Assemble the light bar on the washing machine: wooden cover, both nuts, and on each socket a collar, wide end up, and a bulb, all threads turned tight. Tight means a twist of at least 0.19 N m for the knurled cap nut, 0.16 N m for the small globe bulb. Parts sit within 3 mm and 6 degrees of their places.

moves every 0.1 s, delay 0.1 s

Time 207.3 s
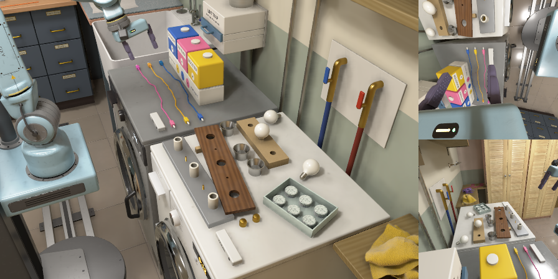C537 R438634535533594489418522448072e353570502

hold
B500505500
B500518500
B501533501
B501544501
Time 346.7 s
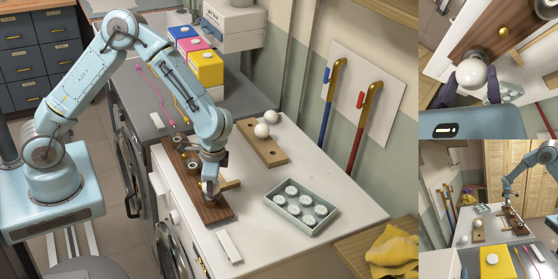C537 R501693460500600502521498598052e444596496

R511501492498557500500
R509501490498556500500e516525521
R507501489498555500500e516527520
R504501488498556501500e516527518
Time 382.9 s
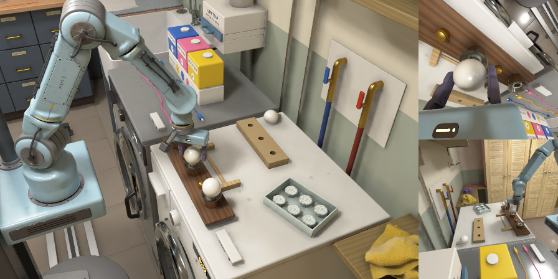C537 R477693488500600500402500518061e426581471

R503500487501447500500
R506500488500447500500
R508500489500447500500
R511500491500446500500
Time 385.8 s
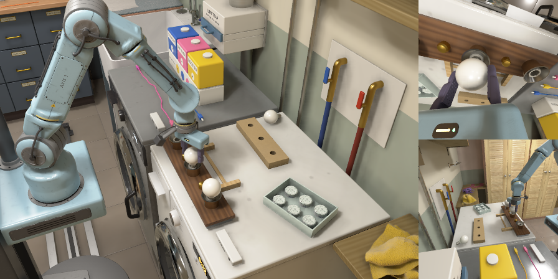C537 R480693491500600500429500570052e428582475

R512501505500558500500
R513501503500558500500
R513501500499558500500
R513501497499558500500
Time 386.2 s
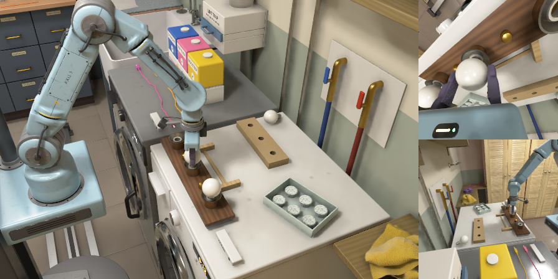C537 R485693493500600500508500600052e430583482

R512501494499558500500e506505513
R511501491498559500500e505505512
R508501489498559500500
R506501488498559500500
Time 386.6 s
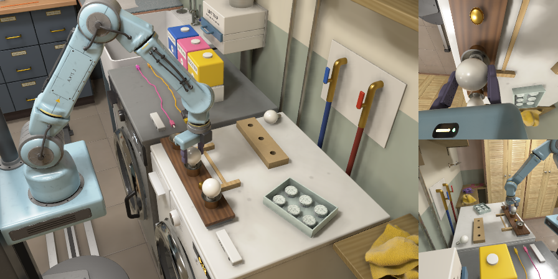C537 R490693490500600501582500557052e432585488

R503501487499558500500
R500501487499558500500
R497501487499557500500
R495501488499559500500
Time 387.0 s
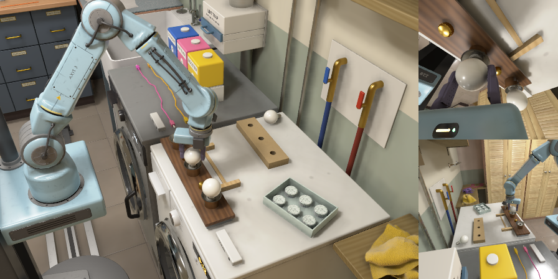C537 R491693485500600500597500474052e432587494

R492501490499558500500
R490501491499559500500
R488501494499559499500
R488500497498558499500
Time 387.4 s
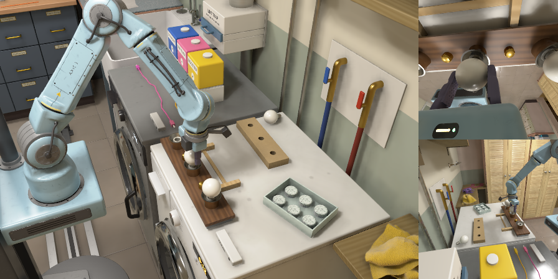C537 R487693481500600501541501409052e432588502

R487500499498558500500e494506525
R487500502498557500500
R489500504498552500500
R492500504498539500500e497517535
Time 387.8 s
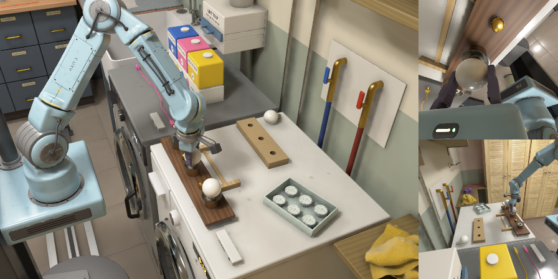C537 R482694481500600501458501409052e429591512

R495500503499524500500e500518532
R498500501499511500500
hold
R500500500499500501500
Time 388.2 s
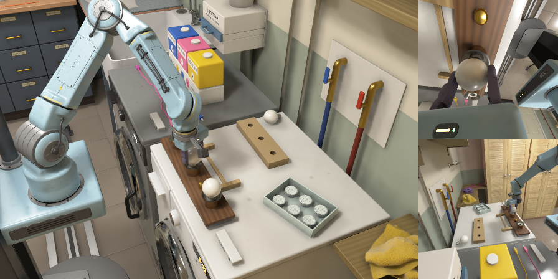C537 R480694482501600501432501426052e428596523

hold
hold
R500500500499500501510
R500500500499500501509
R500500500
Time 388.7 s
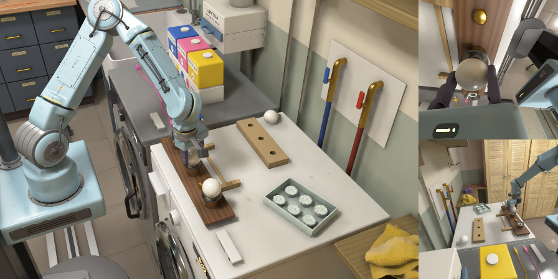C537 R480694482500600500432500426061e428596523

hold
R500500499500498500500
R500500497500492500500e501503501
R502500495500482500500e503501498
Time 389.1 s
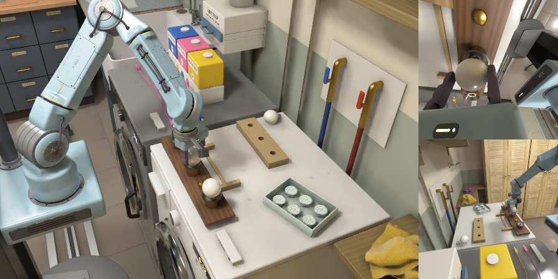C537 R480694481500600500434500424061e428597524

R506501494500465500500e505494484
R511500494501451501500
R514500496501444501500
R515500500501444500500
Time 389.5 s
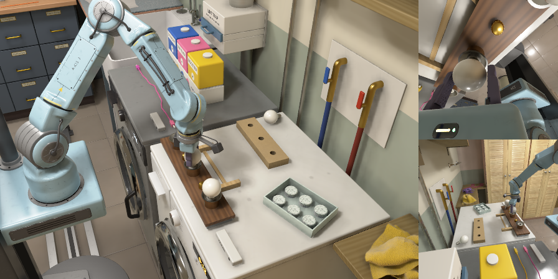C537 R484694479500600500486500401061e430594518

R514500503501443500500
R513499506500443500500
R512500508500444500500
R510500510501444501500
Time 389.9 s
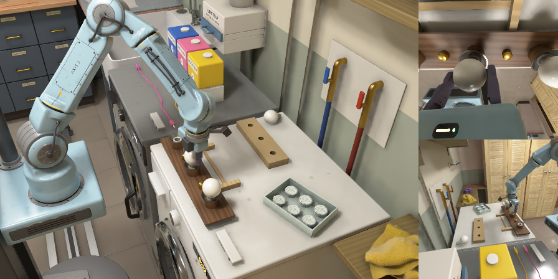C537 R490694481500600500565500424061e432591506

R508500512501442501500
R505500515501442500500
R501500515500444500500
R498500514500444500500
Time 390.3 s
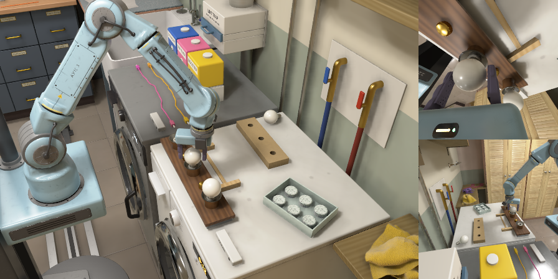C537 R492694486500600500600500500061e433589499

R495500514500443501500
R492500513501442501500
R490500511501443501500
R488500507501444500500
